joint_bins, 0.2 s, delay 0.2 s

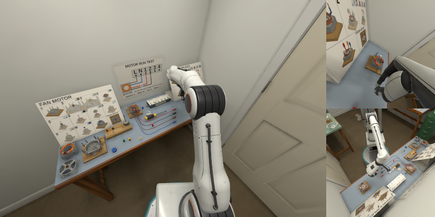R joints -6 33 75 -62 82 68, 740 -54 103, -2 1 -100, 30 -95 -1, 0, tips 21 52 176, 23 80 178, 9 64 89, -15 61 79, -31 60 72. Torso joints 371. Base. Head -1 42. Camera 26 155 665, 74 -2 -67, -2 -100 0

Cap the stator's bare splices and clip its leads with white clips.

141 138 112 135 116 108 0 128 128 128 128 128 128 128 128 128 128 128 128 128 128 128 128 128 128 128 128 128
